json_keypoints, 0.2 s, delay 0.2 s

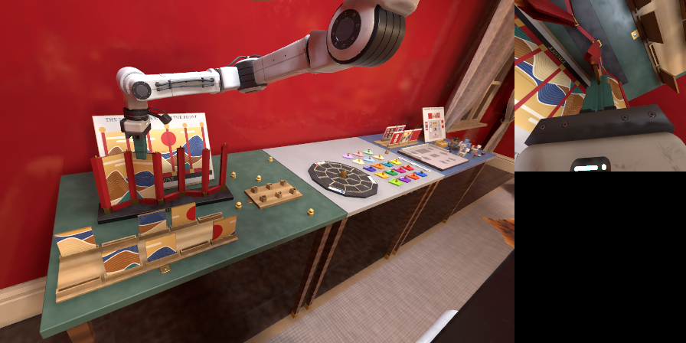R 750 374 205, 0 -1 -100, -91 41 0, 4. Base. Camera -22 456 570, 72 -51 -47, -52 -85 13
{"arm": {"points": [749.8, 374.6, 324.9, 760.7, 369.1, 205.0, 738.8, 378.8, 204.9]}, "base": [0.0, 0.0, 0.000]}

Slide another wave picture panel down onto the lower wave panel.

{"arm": {"points": [750.2, 374.2, 324.5, 766.7, 366.3, 204.5, 733.8, 380.9, 204.4]}, "base": [0.1, -0.1, 0.000]}
